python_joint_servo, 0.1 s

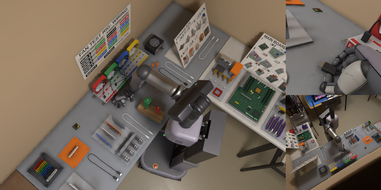R joints 102 14 -2 95 -66 45 56, 478 -117 799, -10 55 -83, 98 18 0, 12, tips 15 22 91, 15 57 92, 5 37 62, -8 34 56. Torso joints 826. Base. Camera 221 376 2443, 7 -36 -93, -95 -30 5
arm.servo_j([1.776, 0.253, -0.034, 1.657, -1.160, 0.782, 0.973])
arm.gripper.move(0.012)
arm.move_thumb(0.015, 0.022, 0.091)
arm.move_index(0.015, 0.057, 0.092)
arm.move_middle(0.005, 0.037, 0.062)
arm.move_ring(-0.008, 0.034, 0.056)
torso.move(0.826)
base.move(0.000, 0.000, 0.000)

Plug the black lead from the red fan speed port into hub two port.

arm.servo_j([1.777, 0.252, -0.034, 1.657, -1.159, 0.782, 0.973])
arm.gripper.move(0.009)
arm.move_thumb(0.015, 0.026, 0.091)
arm.move_index(0.015, 0.053, 0.092)
arm.move_middle(0.005, 0.037, 0.063)
